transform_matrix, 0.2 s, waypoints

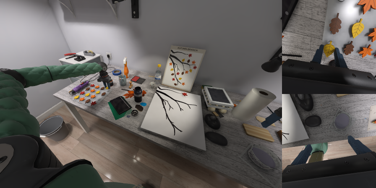R 523 -422 1041, 0 0 -100, 0 -100 0, 110. L 740 610 815, 0 0 -100, 7 100 0, 33. Base. Head 21 41. Camera 138 31 1395, 70 27 -66, 35 -93 0
right matrix: 1.000 -0.003 0.000 0.523 -0.003 -1.000 -0.004 -0.422 0.000 0.004 -1.000 1.041; gripper: 0.110
left matrix: -0.998 0.069 0.000 0.740 0.069 0.998 0.000 0.610 0.000 0.000 -1.000 0.815; gripper: 0.033
base: 0.000 0.000 0.000
head: 0.363 0.710

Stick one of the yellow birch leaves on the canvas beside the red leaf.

right matrix: 1.000 -0.003 -0.005 0.523 -0.003 -1.000 -0.002 -0.422 -0.005 0.002 -1.000 1.041
left matrix: -0.999 0.044 0.001 0.762 0.044 0.999 -0.003 0.570 -0.001 -0.003 -1.000 0.843; gripper: 0.023
base: 0.000 0.001 0.000
head: 0.351 0.705
